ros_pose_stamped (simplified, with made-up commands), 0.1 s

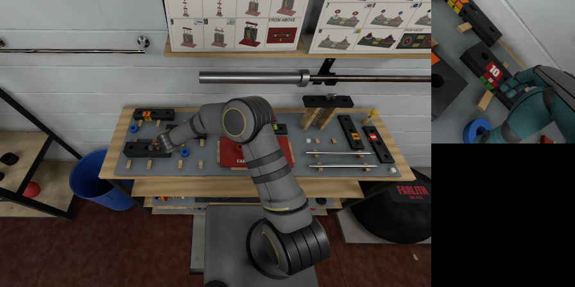R 467 314 79, 2 -1 -100, 100 -5 2, 68, tips 13 -1 105, 18 79 105, 3 80 105. Base. Head 0 57. Camera 11 161 787, 54 0 -84, 0 -100 0
pose: {position: {x: 0.4668, y: 0.3142, z: 0.0795}, orientation: {x: 0.726, y: 0.688, z: 0.004, w: 0.011}}
gripper: {position: 0.0684}
thumb: {thumb_x: 0.0128, thumb_y: -0.0014, thumb_z: 0.1047}
index: {index_x: 0.0179, index_y: 0.0793, index_z: 0.1054}
middle: {middle_x: 0.0035, middle_y: 0.0799, middle_z: 0.1055}
base: {forward: 0.0000, left: 0.0000, turn_left: 0.000}
head: {pan: -0.001, tilt: 0.998}

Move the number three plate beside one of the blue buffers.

pose: {position: {x: 0.4714, y: 0.2389, z: 0.0759}, orientation: {x: 0.724, y: 0.690, z: 0.006, w: 0.012}}
gripper: {position: 0.0682}
thumb: {thumb_x: 0.0129, thumb_y: -0.0012, thumb_z: 0.1047}
middle: {middle_x: 0.0032, middle_y: 0.0801, middle_z: 0.1055}
base: {forward: 0.0000, left: 0.0001, turn_left: 0.000}
head: {pan: -0.003, tilt: 0.997}
